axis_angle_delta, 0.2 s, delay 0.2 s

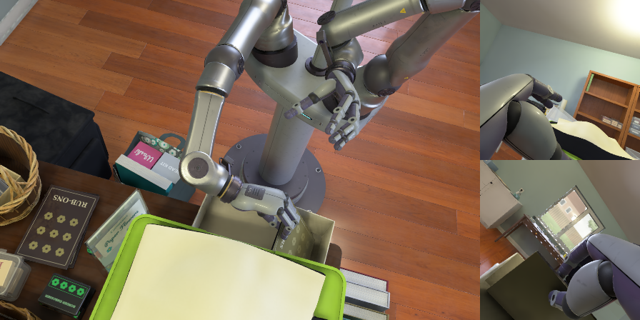R 542 277 163, -5 62 -78, -44 69 57, 3, tips 17 42 136, 23 63 138, 5 60 137, -12 57 133. L 443 205 408, 97 -9 -24, -21 -83 -52, 106, tips 17 12 136, 28 -115 137, 6 -116 138, -18 -116 134. Camera 927 358 1033, -44 -27 -86, -66 75 10

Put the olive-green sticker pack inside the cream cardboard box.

right position: 1.1 -1.8 -3.5; rotation: -0.87 0.20 -0.46 5.8; gripper: 2.1; thumb: 0.0 -0.9 0.0; index: 0.1 0.8 0.0; middle: 0.0 1.0 0.0; ring: -0.1 0.8 0.0
